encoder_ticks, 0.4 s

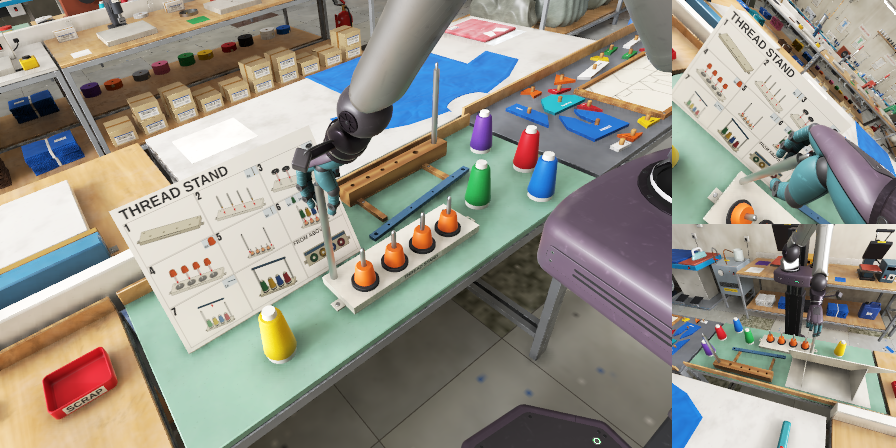R joints -59 44 -24 108 23 -2 6, 478 308 216, -1 -1 -100, 96 29 -1, 30, tips 15 24 124, 24 69 125, 6 69 125, -10 40 66, -22 39 60. Torso joints 846. Base. Camera -110 528 690, 71 -29 -64, -46 -88 -11
1376,2545,1774,3281,2314,2023,2111,30,15,24,124,24,69,125,6,69,125,-10,40,66,-22,39,60,846,0,0,2048

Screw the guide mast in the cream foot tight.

1839,2528,2235,3273,1966,2005,1912,30,15,25,124,24,69,125,6,69,125,-10,40,66,-21,39,59,846,0,0,2048
